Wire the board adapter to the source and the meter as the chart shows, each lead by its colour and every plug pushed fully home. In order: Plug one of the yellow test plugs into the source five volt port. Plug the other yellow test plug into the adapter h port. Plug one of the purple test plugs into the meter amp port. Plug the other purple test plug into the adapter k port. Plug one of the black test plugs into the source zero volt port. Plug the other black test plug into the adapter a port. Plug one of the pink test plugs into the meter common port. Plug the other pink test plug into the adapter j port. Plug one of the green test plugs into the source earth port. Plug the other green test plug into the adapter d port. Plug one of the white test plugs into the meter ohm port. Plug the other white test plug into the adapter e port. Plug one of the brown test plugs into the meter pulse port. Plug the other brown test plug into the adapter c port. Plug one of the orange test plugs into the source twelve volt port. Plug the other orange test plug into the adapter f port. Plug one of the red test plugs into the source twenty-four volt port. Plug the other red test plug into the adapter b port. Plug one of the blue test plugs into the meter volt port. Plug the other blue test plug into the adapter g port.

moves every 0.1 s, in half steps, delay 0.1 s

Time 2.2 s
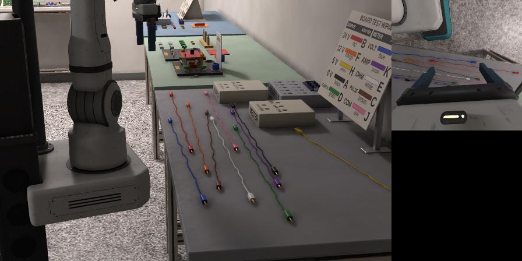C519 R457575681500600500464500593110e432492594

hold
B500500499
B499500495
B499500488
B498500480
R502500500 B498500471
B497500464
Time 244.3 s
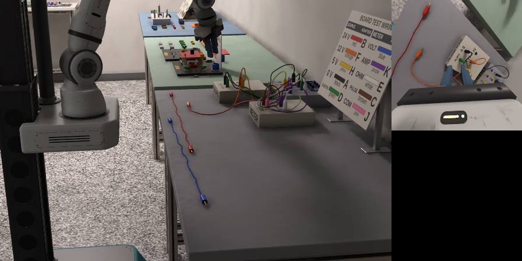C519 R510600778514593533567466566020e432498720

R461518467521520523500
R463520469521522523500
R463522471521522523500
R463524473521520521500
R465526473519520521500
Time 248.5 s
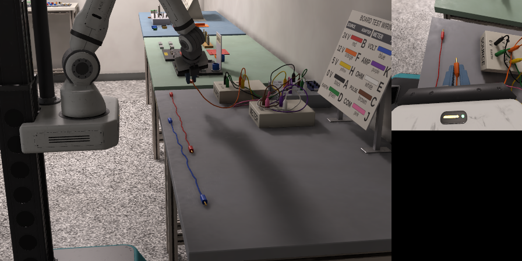C519 R491619765497578562595482527012e440500714

R536428515479478477500
R543432519479478477500
R551440523479476477500
R559446524479476477500
R565454528479478477500
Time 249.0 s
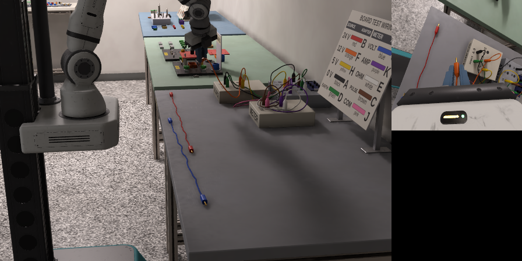C519 R502601770504589546581470551012e429496714

R567462532479478477500
R571472534479478477500
R575478534479478477500
R577484534479478477500
R579490536479476475500
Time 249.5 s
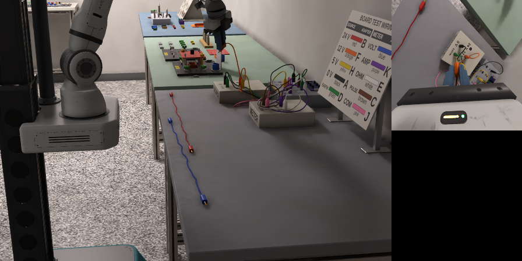C519 R521593779515594530561467572012e435499720

R579494538479476475500
R579498536479478477500
R577500536479478477500
R579504536479478475500
R579506538481478475500
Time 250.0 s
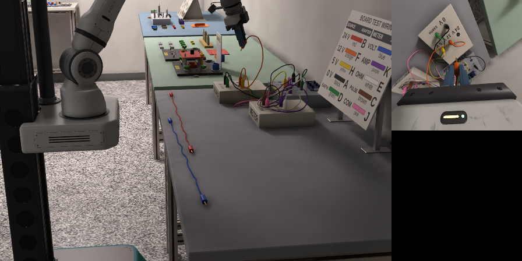C519 R542592789531594517537472589012e448507731

R577510538481478475500
R577514536479476477500
R577518536479476477500
R575528536479478475500
R571536534479478475500
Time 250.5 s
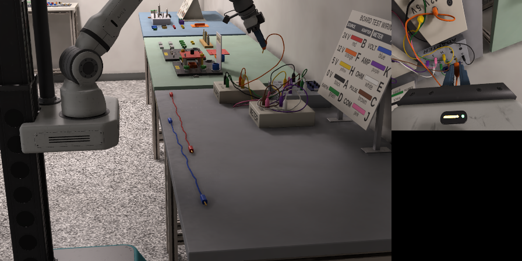C519 R563596799548587508512484598012e459519742

R563546530479476475500
R553558525481478477500
R539576519485484482500
R526586513492490488500
R518580507496494494500
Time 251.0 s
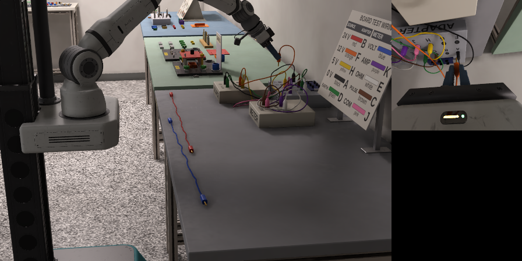C519 R577611806563578505492500600012e469533751

R510560504
R504532502
hold
hold
hold
R498506500
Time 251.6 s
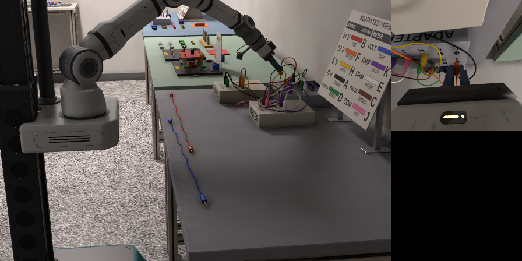C519 R579622807564577505491501600012e472540753

R496510502
R496512502
R498510500
R498510500
R500510500
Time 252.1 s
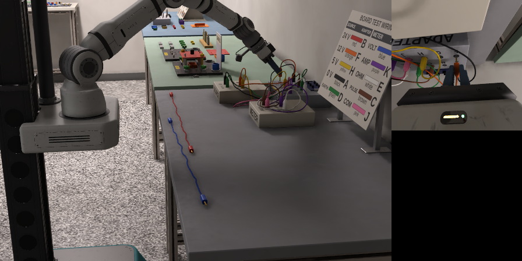C519 R578624807564577505491501600012e473541754

R500510500
R500510498
hold
hold
hold
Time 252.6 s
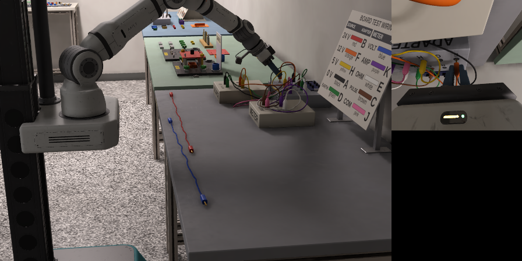C519 R578626807564576505491501600012e473542754

R500512500
R500520500
R500526500
R500526500
R500528500
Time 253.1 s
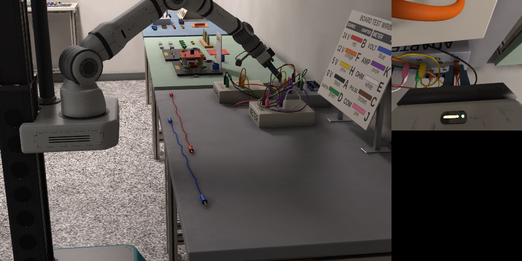C519 R578628807565576505491501600012e473543755

R500530500
R500528500
hold
hold
R500514500
R500504498
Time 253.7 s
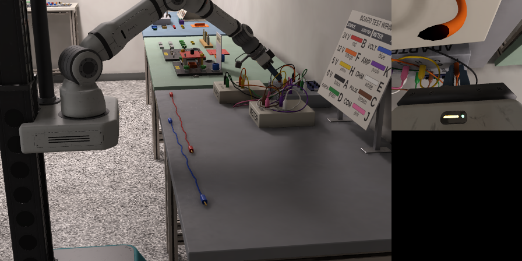C519 R578630807566575506491501600012e474544755

R500500498
R500496498
hold
hold
R498498498500502500510
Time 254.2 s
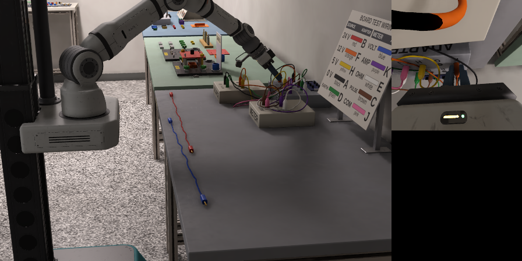C519 R579630807564577505490501600012e474543755

R498500498500502500508
hold
hold
hold
hold
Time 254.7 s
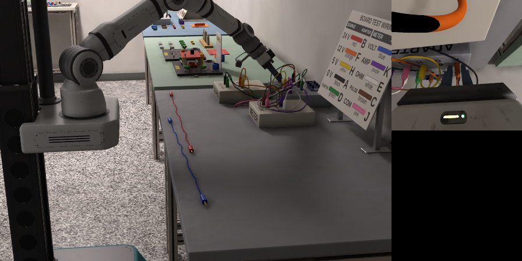C519 R578630807564577505491501600020e474543755

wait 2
R496470500498498500500
R490436498496496502500
R478410491490490508500
R469404479480484517500
R461408461477480521500
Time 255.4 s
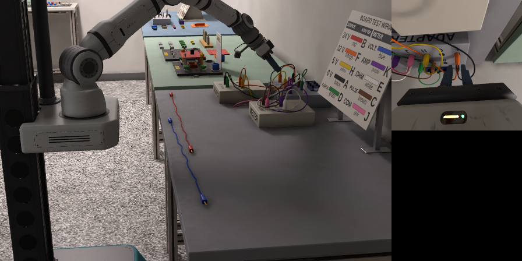C519 R576619806562578504488504599020e471537753

R450420441475478521500
R442440422475480521500
R435460412475480521500
R435480404475480521500
R435492398475480521500
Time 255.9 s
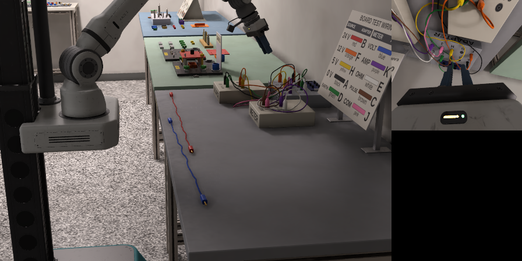C519 R563600790547588496467522592020e461521742

R437502396475480523500
R437510396475480523500
R439516396475478521500
R439520396475478521500
R439522396475480521500
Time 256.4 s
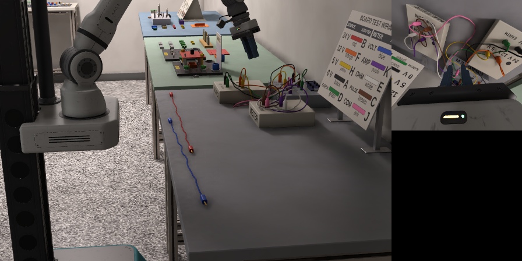C519 R546601763532593483445533577020e453510731

R441524398475480521500
R441522396475480521500
R441522396475480521500
R441522396475480521500
R441522396473480521500
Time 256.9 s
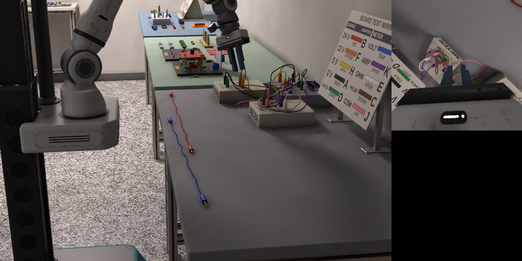C519 R531606735520592467426536557020e446504722

R441522396473480521500
R441522396475478521500
R441522396475478521500
R443520396475480521500
R443522398475480521500
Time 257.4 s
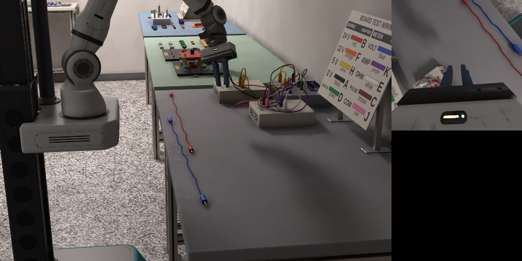C519 R516612708512586450411531532020e442501716

R445524398475478521500
R445524398475478519500
R445526398475480519500
R447532399473480521500
R449536401473478521500
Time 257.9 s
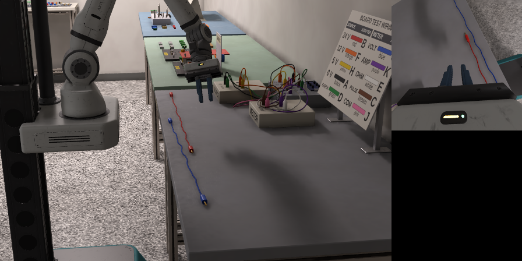C519 R501618680508574434402519509020e441500710

R455544405475478521500
R460552413477480519500
R474556437482486513500
R489552464490492508500
R496532484494496504500
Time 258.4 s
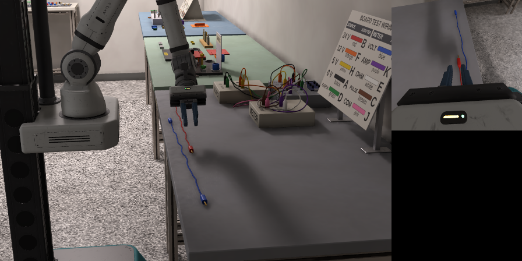C519 R491630657510560421401502489020e455507704

R500512496
hold
R500500500
R500502496
R501508482
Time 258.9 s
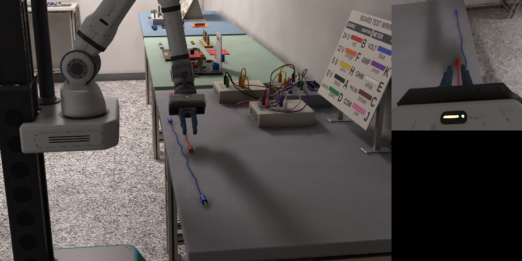C519 R490634656510559420401500487020e460510703

R503514466
R503526456
R503534460
R503534474
R502526488
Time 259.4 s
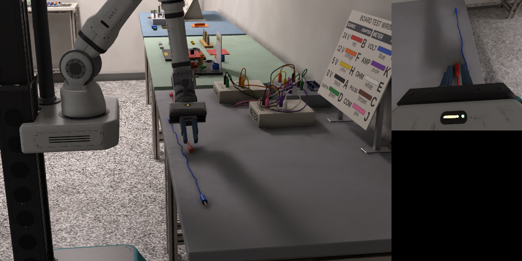C519 R491640647510559420401500487020e465514696

R500514496
hold
hold
R500500500500500500480
hold
hold
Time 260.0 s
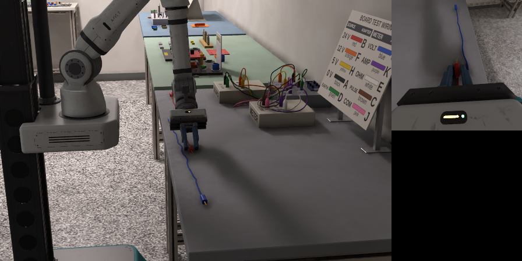C519 R491643646510559420401500487020e469517695

hold
hold
hold
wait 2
R500470502502502494500
R502440506504506488500
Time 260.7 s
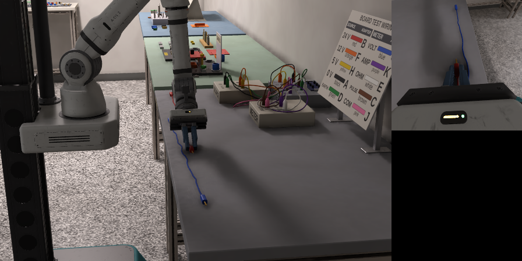C519 R491643646510559420401500487011e469518695

R505414518507510478500
R511404532511512470500
R517408550513512468500
R522416565513514468500
R526430579515514468500
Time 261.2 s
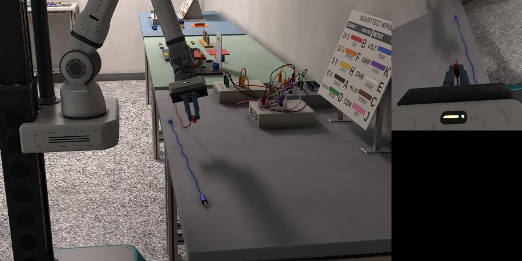C519 R494620654518562424403525498011e445502700

R528442587517514469500
R529452593519514469500
R533460599519514469500
R533468601519514471500
R533474603521514471500
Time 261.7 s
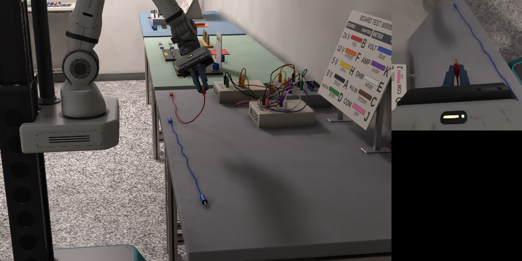C519 R501606679527568432415550516011e427495707

R533480605523514471500
R533484607523514473500
R533488607525514475500
R533490607525514475500
R533490605527514475500
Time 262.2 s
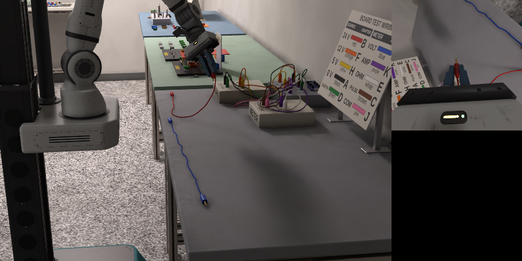C519 R510601707536574443433563539011e425495713

R533488607527512475500
R533488607529512477500
R533488607529514479500
R535490607531514481500
R535490607531512481500
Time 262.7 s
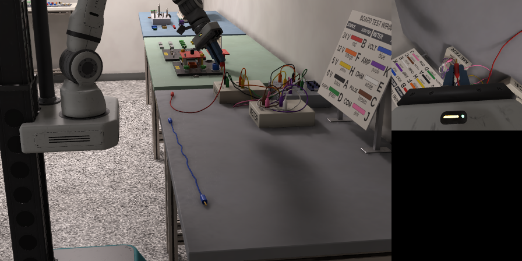C519 R518598736545578457453562563011e428497719

R533490607532512483500
R531492607534512485500
R533494609534512485500
R533496607534512487500
R531502609536512489500
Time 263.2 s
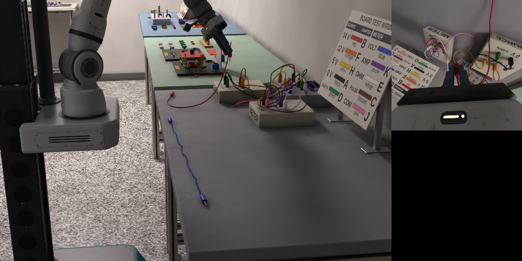C519 R526595765553581475469546584011e432500727

R531508607536512489500
R531518605536512491500
R531528603538512493500
R529544595538512495500
R524560583536510497500
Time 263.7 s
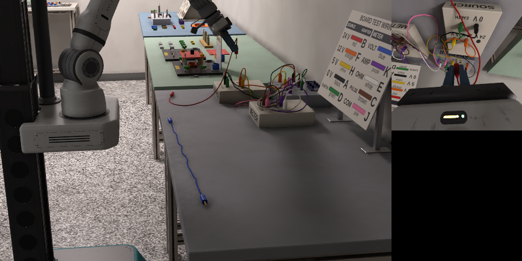C519 R534599793558582496483517597011e440506738

R518580562526506497500
R511594540516504500500
R507584522508502500500
R504562512
R500532504
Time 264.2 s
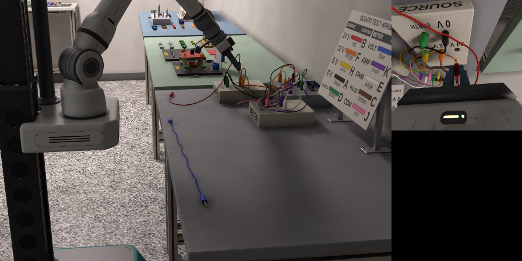C519 R537619806558581507488500599011e449516748

R498512500
hold
hold
hold
hold
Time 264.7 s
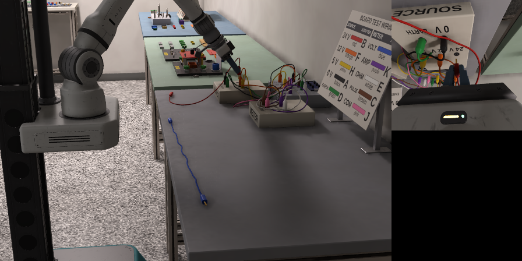C519 R537622806559581507488500599011e451518750

R500500500
hold
R498504502
R496510502
R496514502
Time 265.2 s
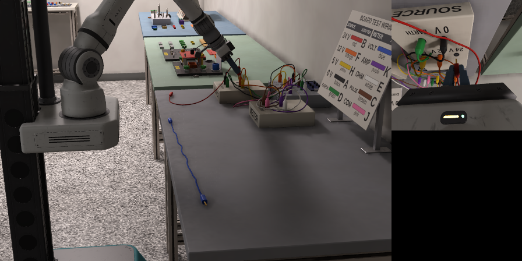C519 R537623806559581507488500599011e451518750

R498514502
R500512500
R500510500
R500508500
R500508500
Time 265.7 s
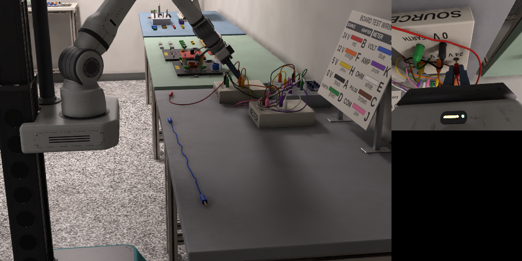C519 R537626807558581507488500599011e452519752

R500508500
hold
hold
R500512500
R500520500
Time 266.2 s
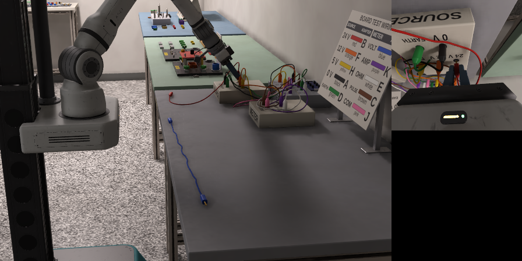C519 R536627807559581507488500599011e452520752

R500526500
R500526500
R500528500
R500530500
R500524500
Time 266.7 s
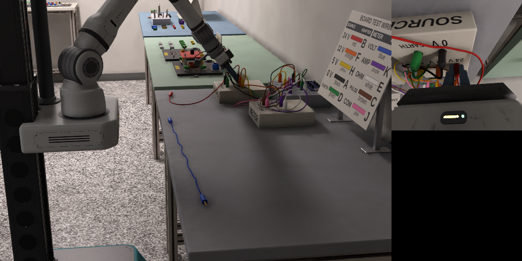C519 R536630807560580507488500599011e453521753

hold
hold
R500514500
R500506500
R500500500
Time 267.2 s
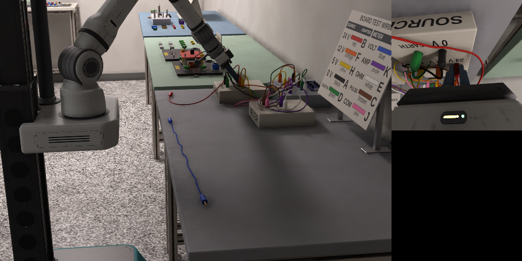C519 R536630807560580507488500599011e453521753

R500496500
hold
hold
R500498500500500500510
R500500500500500500509
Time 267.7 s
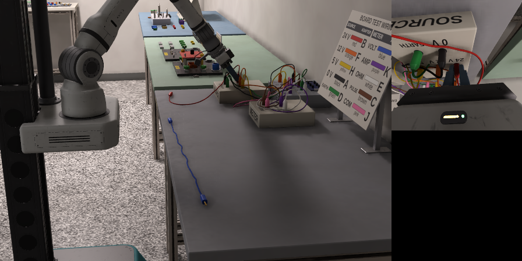C519 R537630807558581507488500599011e453521753

hold
hold
hold
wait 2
R496472500
R490444498502502502500
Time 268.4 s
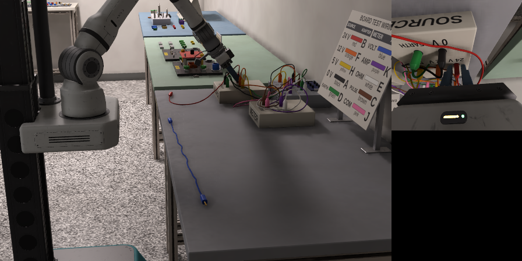C519 R537630807558581507488500599020e453521753

R486434498510512510500
R486442498519520517500
R486448500521524519500
R480448499521526521500
R474448499521526521500
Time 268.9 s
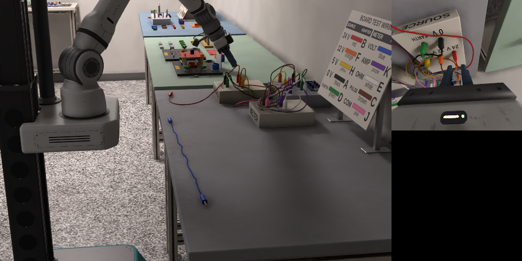C519 R533614806550586510503487599020e448514747

R472452497523524521500
R466456495523524521500
R460460493521524521500
R452468493521524521500
R446476492521526521500
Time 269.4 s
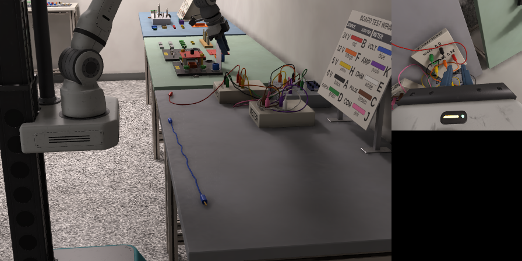C519 R524602805535592518530471591020e442507739

R444486490521526521500
R442494490521524521500
R444502490521524521500
R444506490521524521500
R444512492521526521500
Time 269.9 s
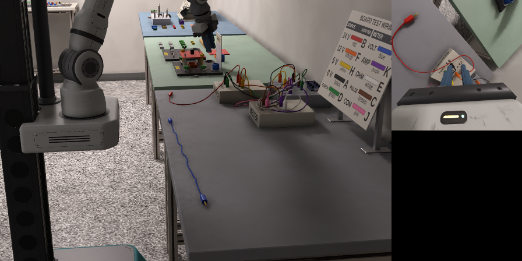C519 R508600802522593529556464575020e435502732

R444516492521526521500
R446518492523524521500
R448520491523524519500
R448522491521524519500
R448524491521524521500
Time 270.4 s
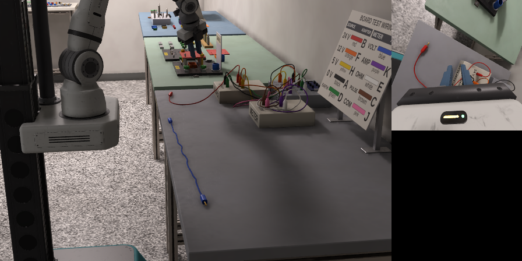C519 R494605800513589543578464551020e429498726

R450524493521524521500
R452526493521526521500
R452530495521524521500
R454532495523524521500
R458534497523524521500
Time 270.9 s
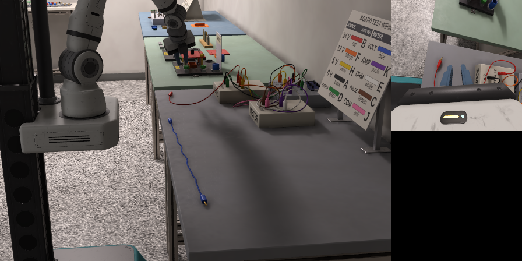C519 R480612798508582557593473526020e426497723

R462538499521526521500
R466542501521526521500
R472546505523526521500
R480546507523524519500
R488548508521524519500
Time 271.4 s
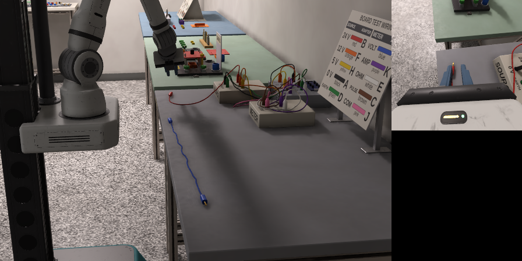C519 R471623799508570571599490499020e432499727

R494546508514518514500
R498540506508510508500
R500524504504504504500
hold
hold
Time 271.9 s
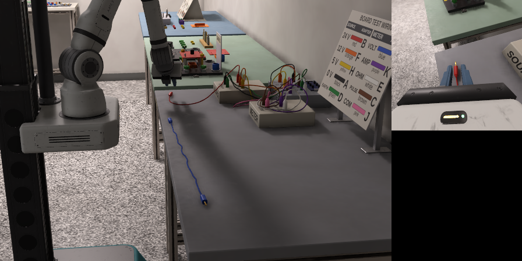C519 R470633800510564576599500487020e442506736

hold
R498514506
R498530512
R498542514500502500500
R498542512
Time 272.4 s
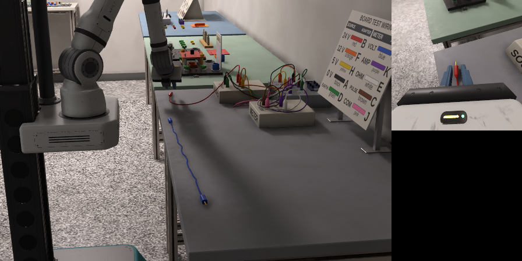C519 R470637802510564576599500487020e445509739

R498534506
R500524502
R500512500
hold
hold
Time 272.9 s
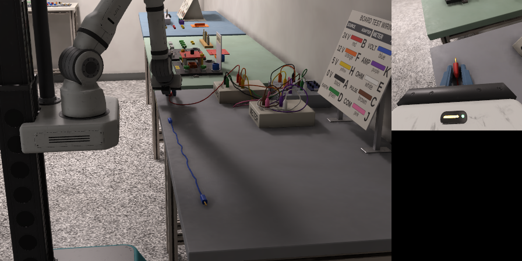C519 R470643803511564576599500486020e450515746

hold
R500502498
R500502500500500500480
R500502500
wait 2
R502502500
hold
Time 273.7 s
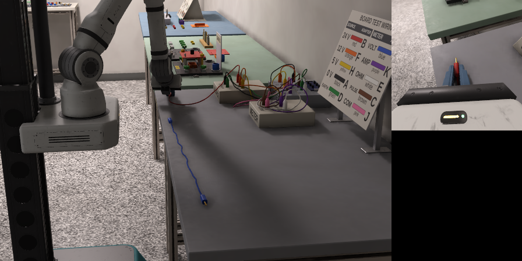C519 R470644803510564576599500487012e450515746

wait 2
R500476500500494498500
R500446502502486498500
R500420500502474496500
R504412500502466494500
R514410502502462492500
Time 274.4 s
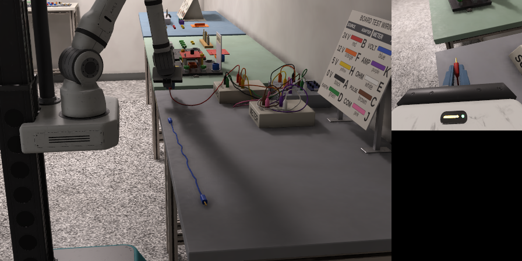C519 R469634803504563578600498497012e445509738

R520412499500462490500
R528414499498464488500
R536418497496464486500
R548428497494464484500
R558436496494464484500
